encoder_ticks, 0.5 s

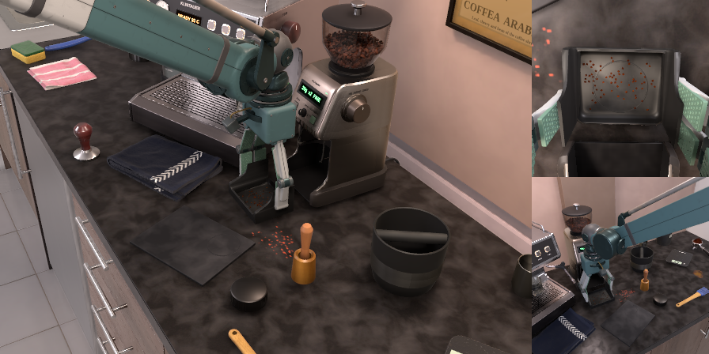R joints -27 44 123 0 90 23, 887 445 41, 0 0 -100, -8 100 0, 115. Torso joints 176. Camera 419 -577 830, 34 75 -56, 92 -40 2
1735,2543,3451,2047,3072,2308,115,176

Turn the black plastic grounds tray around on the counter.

1736,2543,3451,2048,3071,2303,138,176
